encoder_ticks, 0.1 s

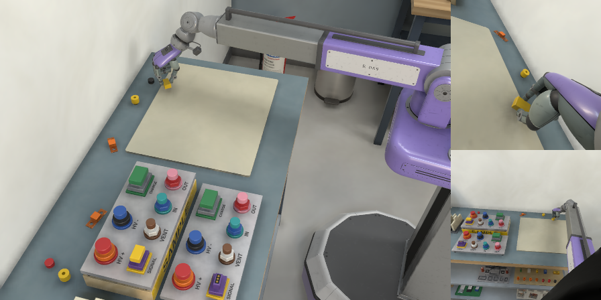R joints 3 87 309 29 -62 -53, 911 49 46, 0 0 -100, 74 67 0, 3, tips 15 32 121, 17 65 122, 6 33 81, -8 30 73, -17 31 64. Torso joints 696. Base. Camera 230 1204 1086, 25 -64 -72, -93 -38 1
2078,3033,309,2376,1347,1445,3,15,32,121,17,65,122,6,33,81,-8,30,73,-17,31,64,696,0,0,2048

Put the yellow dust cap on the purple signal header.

2047,3051,279,2347,1355,1509,0,16,42,118,17,54,120,6,32,77,-8,29,69,-16,30,60,696,0,0,2048
